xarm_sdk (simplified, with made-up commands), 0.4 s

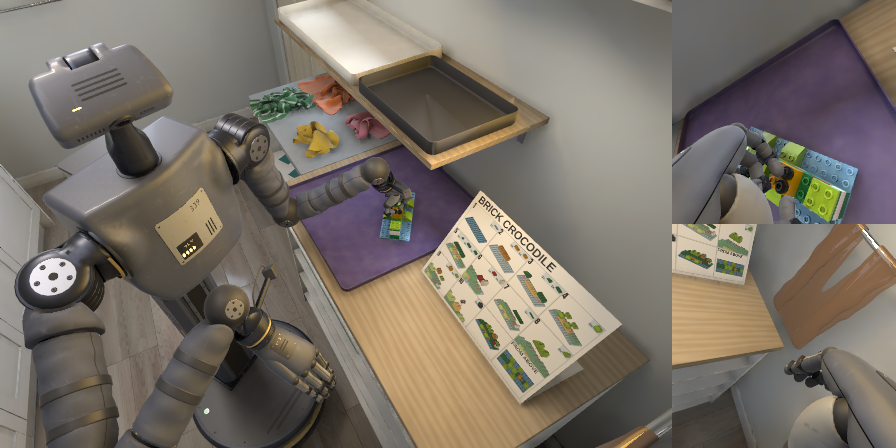R 419 -75 233, 0 0 -100, 99 15 0, 96, tips 15 -12 123, 21 106 124, 4 106 125, -13 107 122, -28 104 102. L 335 509 93, -6 -13 -99, -28 -95 14, 11, tips 17 -29 106, 17 -66 109, 6 -43 74, -10 -40 66, -22 -39 59. Base. Camera 676 -265 976, -40 54 -74, 85 53 -7
right.set_servo_cartesian([419.3, -75.3, 233.4, -180.0, 0.2, 98.5])
right.set_gripper_position(850)
right.move_thumb(14.9, -12.0, 123.1)
right.move_index(21.1, 105.6, 124.2)
right.move_middle(3.9, 106.3, 125.3)
right.move_ring(-12.5, 106.7, 121.6)
right.move_little(-28.2, 104.4, 102.2)
left.set_servo_cartesian([335.0, 509.3, 93.2, 172.0, 1.2, -16.3])
left.set_gripper_position(96)
left.move_thumb(17.4, -28.9, 106.4)
left.move_index(17.2, -66.3, 108.8)
left.move_middle(6.1, -43.3, 73.9)
left.move_ring(-9.7, -40.4, 65.6)
left.move_little(-21.6, -39.0, 59.3)
base.move(0.0, 0.0, 0.0)

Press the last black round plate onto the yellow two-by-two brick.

right.set_servo_cartesian([419.3, -75.0, 233.4, -180.0, 0.2, 98.5])
left.set_servo_cartesian([335.6, 510.9, 87.4, 172.0, 1.2, -16.3])
left.set_gripper_position(92)
left.move_thumb(17.4, -29.0, 106.4)
left.move_index(17.2, -65.4, 108.3)
left.move_middle(5.8, -43.2, 74.4)
left.move_ring(-9.7, -40.4, 66.2)
left.move_little(-21.5, -39.0, 59.3)
